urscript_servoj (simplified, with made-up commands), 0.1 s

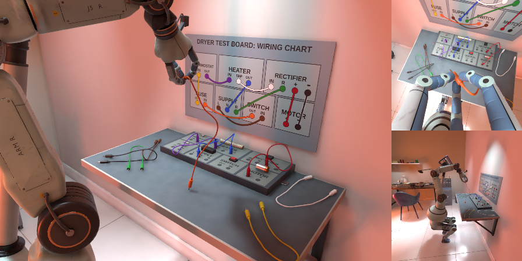R joints 24 -35 102 29 72 80, 354 -2 358, 57 18 -80, -14 -94 -31, 9, tips 0 -13 145, 11 6 146, -10 5 146. Torso joints 19. Base. Camera -222 -545 505, 71 61 -36, 66 -76 1
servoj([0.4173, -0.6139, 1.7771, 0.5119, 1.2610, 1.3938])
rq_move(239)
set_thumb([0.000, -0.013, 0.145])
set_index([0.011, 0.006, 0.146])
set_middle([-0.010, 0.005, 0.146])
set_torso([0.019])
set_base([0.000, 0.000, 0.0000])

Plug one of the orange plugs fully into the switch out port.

servoj([0.3315, -0.5300, 1.7528, 0.3153, 1.3167, 1.5619])
rq_move(255)
set_thumb([0.000, -0.011, 0.144])
set_index([-0.001, 0.002, 0.140])
set_middle([0.003, 0.004, 0.140])
